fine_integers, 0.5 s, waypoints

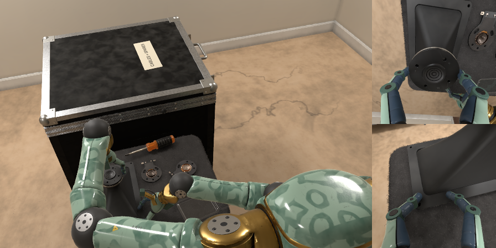R 350 305 753, 14 70 -70, 98 -20 0, 34, tips 0 -23 97, 0 22 97. L 439 364 843, 0 0 -100, 4 -100 0, 63, tips 0 37 97, 0 -37 97. Camera -203 299 1617, 70 -17 -70, -27 -96 -3
35019,30528,75313,-19499,-15921,-8192,3382,0,-2251,9657,0,2221,9675,43889,36365,84340,31379,698,-21,6338,0,3744,9666,0,-3683,9681

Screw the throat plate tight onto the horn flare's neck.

35030,30435,74689,-19605,-15952,-8082,1924,0,-1853,9657,0,1721,9674,43910,36354,84320,27536,-15038,-54,4864,0,1698,9543,0,-523,9178
